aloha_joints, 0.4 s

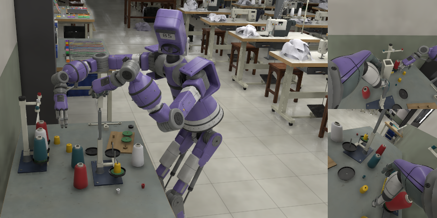R joints 110 41 -91 66 118 -59 -57, 611 -181 167, 1 -1 -100, 32 95 0, 88, tips 15 -4 124, 24 98 125, 6 98 125, -10 40 66. L joints 89 31 -15 92 78 -98 34, 551 138 409, -20 -58 -79, -95 32 0, 17, tips 15 -29 124, 23 -60 126, 6 -61 125, -10 -43 55. Torso joints 424. Base. Camera 1189 1596 985, -52 -77 -37, -84 53 6
[1.560, 0.548, -0.256, 1.612, 1.355, -1.713, 0.588, 0.17, 0.015, -0.029, 0.124, 0.023, -0.060, 0.126, 0.006, -0.061, 0.125, -0.010, -0.043, 0.055, 1.924, 0.721, -1.597, 1.150, 2.059, -1.031, -0.991, 0.91, 0.015, -0.004, 0.124, 0.024, 0.098, 0.125, 0.006, 0.098, 0.125, -0.010, 0.040, 0.066, 0.424, 0.000, 0.000, 0.000]

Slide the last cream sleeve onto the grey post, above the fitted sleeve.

[1.545, 0.529, -0.273, 1.662, 1.324, -1.708, 0.696, 0.02, 0.017, -0.050, 0.117, 0.021, -0.048, 0.122, 0.005, -0.051, 0.121, -0.010, -0.042, 0.056, 1.924, 0.721, -1.597, 1.150, 2.059, -1.031, -0.991, 0.92, 0.015, -0.005, 0.124, 0.024, 0.099, 0.125, 0.006, 0.098, 0.125, -0.010, 0.040, 0.066, 0.424, 0.000, 0.000, 0.000]
